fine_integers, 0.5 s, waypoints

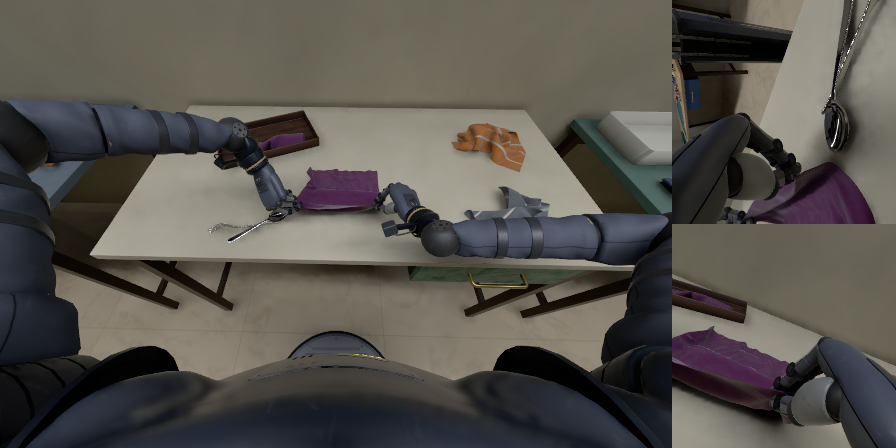R 504 -120 907, 41 37 -83, 90 1 45, 0, tips 16 41 125, 23 49 125, 6 47 125, -10 43 56, -22 42 51. L 508 118 905, 29 -59 -76, 95 6 31, 0, tips 13 -45 124, 25 -47 125, 7 -54 128, -10 -43 56, -22 -42 51. Base. Head 0 57. Camera 120 0 1403, 54 0 -84, 0 -100 0
50441,-11964,90661,19853,21835,8830,0,1638,4067,12494,2334,4853,12510,594,4690,12538,-1003,4301,5607,-2187,4161,5104,50787,11779,90511,17710,16894,-2783,0,1304,-4511,12368,2507,-4715,12464,737,-5417,12786,-998,-4335,5573,-2185,-4198,5091,0,0,0,-5,10006

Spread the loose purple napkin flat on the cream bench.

46505,-11975,88327,19837,21838,8856,0,1826,7115,11030,1930,3458,11819,376,3362,11651,-1021,4325,5599,-2150,4160,5102,46757,11779,88368,18454,16362,-2435,0,1882,-7198,11052,1840,-3303,11807,438,-3520,11680,-1010,-4358,5556,-2140,-4178,5136,-1,0,8,-1,10004
